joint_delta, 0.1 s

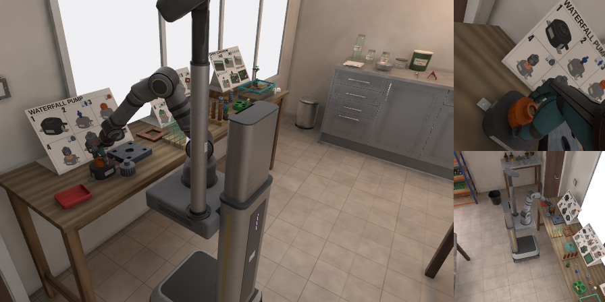R joints -37 21 -14 119 -56 15 82, 486 150 68, 0 0 -100, 100 -8 0, 50, tips 11 7 104, 18 70 105, 3 70 105. Torso joints 513. Base. Camera -548 782 770, 46 -74 -49, -83 -55 6

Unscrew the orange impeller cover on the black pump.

R686484650517550410252485t502525496i500484498m501489498 B500500500
